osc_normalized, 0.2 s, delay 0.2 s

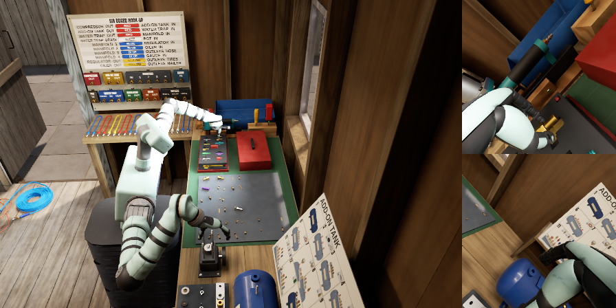R 387 -398 360, 0 0 -100, 100 0 0, 81, tips 13 -10 103, 18 89 104, 3 90 105. L 424 660 81, -1 0 -100, -3 -100 0, 6, tips 13 -26 104, 13 -51 105, 5 -38 54. Base. Camera 424 -1234 1359, 3 80 -60, 100 -6 -2

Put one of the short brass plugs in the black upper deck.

[0.000, 0.000, 0.000, 0.000, 0.000, 0.000, -1.00, 0.000, 0.000, 0.000, 0.000, 0.000, 0.000, 0.000, 0.000, 0.000, -0.001, -0.001, -0.019, 0.000, 0.000, 0.000, 1.00, 0.000, 0.000, 0.000, 0.000, 0.000, 0.000, 0.000, 0.000, 0.000, 0.000, 0.000, 0.000]
